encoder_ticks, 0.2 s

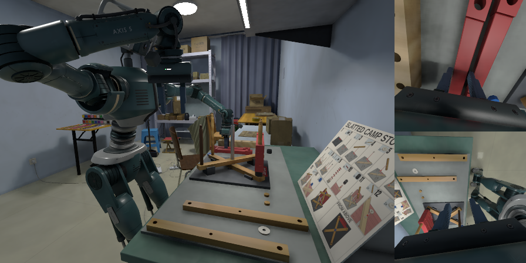R joints 115 68 -93 111 116 -100 -56, 377 -281 336, -6 18 -98, -97 -24 2, 43. L joints 91 71 -120 98 -94 62 27, 409 412 39, -1 0 -100, -1 -100 0, 36. Torso joints 424. Base. Camera 607 -764 375, -31 93 -19, 95 31 -3
3355,2823,993,3311,3373,908,1407,43,3083,2856,688,3161,982,2753,2357,36,424,0,0,2048

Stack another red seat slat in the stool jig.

3355,2823,993,3311,3373,908,1407,43,3083,2857,688,3161,981,2751,2357,36,424,0,0,2048
